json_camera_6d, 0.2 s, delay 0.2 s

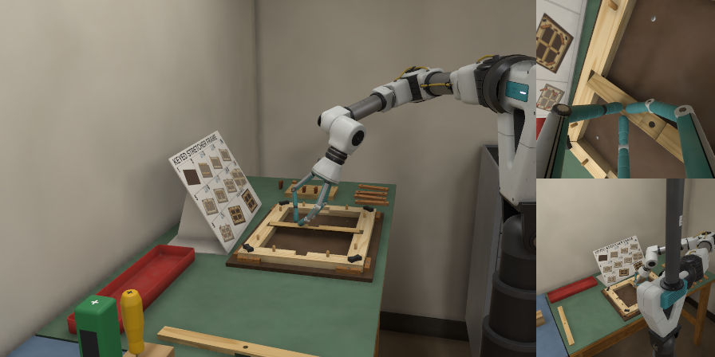R 93 126 1415, -45 87 19, 85 49 -22, 9, tips 0 -12 196, 7 3 194, -13 4 196. Base. Camera 556, -2 -96 -27
{"arm": {"position": [0.093, 0.126, 1.415], "rotation": [0.281, -0.058, 0.958, 0.846, 0.486, -0.219], "gripper": 0.009, "thumb": [0.000, -0.012, 0.196], "index": [0.007, 0.003, 0.194], "middle": [-0.013, 0.004, 0.196]}, "base": [0.000, 0.000, 0.000]}

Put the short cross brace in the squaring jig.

{"arm": {"position": [0.094, 0.129, 1.419], "rotation": [0.280, -0.174, 0.944, 0.865, 0.473, -0.170], "gripper": 0.000, "thumb": [0.000, -0.012, 0.197], "index": [0.009, 0.005, 0.197], "middle": [-0.008, 0.006, 0.197]}, "base": [0.000, 0.000, 0.000]}
